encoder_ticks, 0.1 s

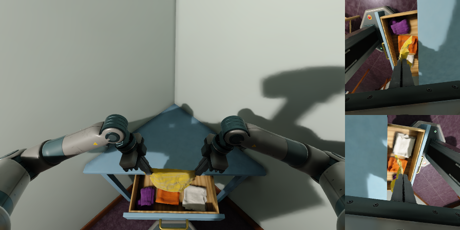R joints 40 41 -60 135 -111 93 -6, 358 -107 986, -14 31 -94, -99 2 15, 2. L joints 41 39 -62 134 -110 93 -8, 361 97 984, -15 -30 -94, 99 -2 -15, 2. Torso joints 873. Base. Head 0 49. Camera 133 0 1596, 66 0 -75, 0 -100 0
2501,2514,1361,3590,790,3102,1975,2,2515,2497,1347,3572,797,3104,1957,2,873,0,0,2048,2048,2601

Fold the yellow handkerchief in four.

2484,2518,1350,3578,736,3080,1948,0,2500,2500,1335,3561,744,3083,1932,5,873,0,0,2048,2048,2601
